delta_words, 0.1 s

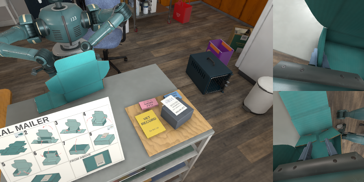R -422 677 701, 8 99 11, -49 -6 87, 43. L -234 725 804, 32 79 -53, -85 -1 -53, 9. Base. Camera 757, 0 72 69, 100 0 0

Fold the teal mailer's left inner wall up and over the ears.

R left 2 down 16 away 1 tipaway 2 tipleft 2 open 1 L near 1 tipnear 1 tipright 1 close 9 B500500500
